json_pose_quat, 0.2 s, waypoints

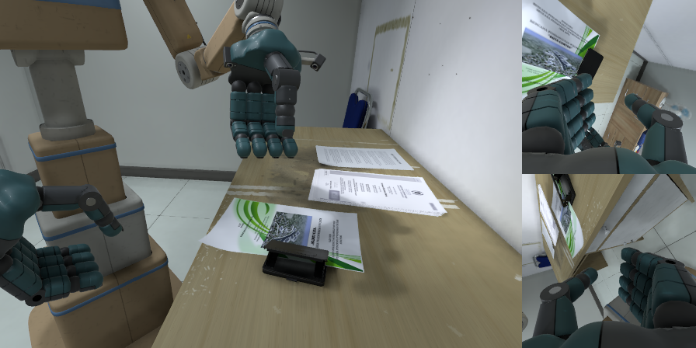R 482 -73 60, 2 72 -69, -3 -69 -72, 42, tips 0 -35 180, 43 32 184, 14 32 184, -14 32 184, -43 32 184. L 617 193 223, 54 -34 -77, 72 -29 63, 59, tips 0 44 181, 43 -41 184, 14 -41 184, -14 -41 184, -43 -41 184. Camera 935 -125 345, -68 62 -39, 67 74 1
{"right": {"position": [0.482, -0.073, 0.060], "rotation": [0.393, -0.919, 0.017, -0.004], "gripper": 0.042, "thumb": [0.000, -0.035, 0.180], "index": [0.043, 0.032, 0.184], "middle": [0.014, 0.032, 0.184], "ring": [-0.014, 0.032, 0.184], "little": [-0.043, 0.032, 0.184]}, "left": {"position": [0.617, 0.193, 0.223], "rotation": [0.307, 0.791, 0.510, 0.142], "gripper": 0.059, "thumb": [0.000, 0.044, 0.181], "index": [0.043, -0.041, 0.184], "middle": [0.014, -0.041, 0.184], "ring": [-0.014, -0.041, 0.184], "little": [-0.043, -0.041, 0.184]}}

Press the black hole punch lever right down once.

{"done": true}
